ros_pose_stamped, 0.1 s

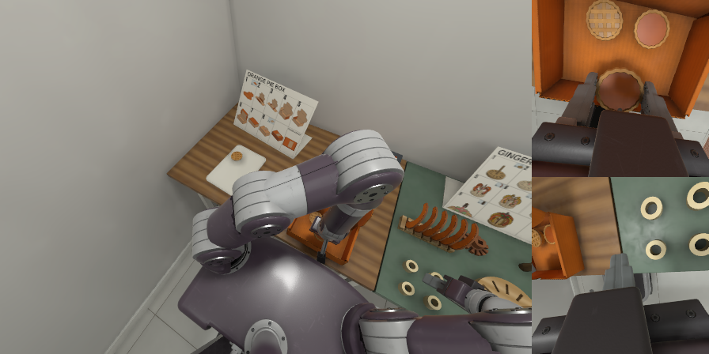R 299 -354 170, 37 31 -88, 1 -94 -33, 0. L 297 -32 108, 23 1 -97, -1 -100 -1, 57. Base. Camera 2 31 838, 46 27 -84, 50 -87 0
right_pose: {position: {x: 0.2987, y: -0.3539, z: 0.1704}, orientation: {x: -0.968, y: 0.025, z: -0.185, w: 0.167}}
right_gripper: {position: 0.0000}
left_pose: {position: {x: 0.2969, y: -0.0321, z: 0.1082}, orientation: {x: -0.993, y: 0.006, z: -0.116, w: 0.005}}
left_gripper: {position: 0.0570}
base: {forward: 0.0000, left: 0.0000, turn_left: 0.000}

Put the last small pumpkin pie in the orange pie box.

right_pose: {position: {x: 0.2982, y: -0.3533, z: 0.1708}, orientation: {x: -0.968, y: 0.024, z: -0.185, w: 0.167}}
left_pose: {position: {x: 0.3116, y: -0.0702, z: 0.0728}, orientation: {x: -0.992, y: 0.008, z: -0.123, w: -0.002}}
left_gripper: {position: 0.0545}
base: {forward: -0.0002, left: 0.0000, turn_left: 0.000}
